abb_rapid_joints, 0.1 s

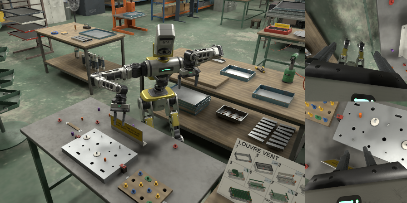R joints 77 83 -72 111 -117 75 56, 471 -452 167, 50 -24 -83, -44 -90 0, 40. L joints 124 18 -95 88 122 -97 71, 402 34 312, 0 0 -100, 0 -100 0, 110. Torso joints 404. Base. Camera 1734 -683 1051, -82 29 -50, 33 94 0
T_ROB_R: MoveAbsJ [77.3,83.4,-72.1,111.1,-117.0,75.3,55.8], vmax, fine, tool0;
T_ROB_R: g_MoveTo 39.7;
T_ROB_L: MoveAbsJ [123.6,18.4,-94.9,88.5,121.7,-96.7,70.6], vmax, fine, tool0;
T_ROB_L: g_MoveTo 110.0;
Set_torso [404.3];
Set_base [0.0,0.0,0.0];

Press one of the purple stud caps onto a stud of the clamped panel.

T_ROB_R: MoveAbsJ [77.9,86.3,-70.4,120.8,-112.4,81.7,59.8], vmax, fine, tool0;
T_ROB_L: MoveAbsJ [123.6,18.5,-94.9,88.6,121.7,-96.7,70.6], vmax, fine, tool0;
